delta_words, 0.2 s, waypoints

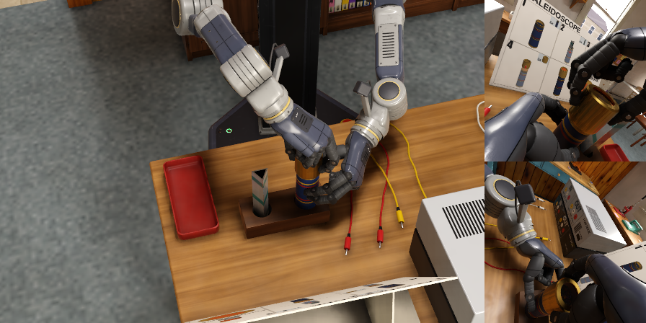R 79 1140 893, -1 100 0, 93 1 -37, 42, tips 15 18 124, 24 75 125, 6 75 125, -10 41 57, -22 41 52. L 81 1213 893, -91 37 -20, -22 0 98, 36, tips 15 -21 124, 23 -71 126, 6 -72 125, -10 -43 56, -22 -42 51. Base. Camera 1311, -3 79 62, 100 4 0

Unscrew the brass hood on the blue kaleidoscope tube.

R left 1 down 1 ccw 26 tipright 1 close 15t502535489i498481496m500481494r500502499l500501499 L right 0 tipaway 0 close 15t502465488i499518495m499519493r500501500l500500500 B500500500
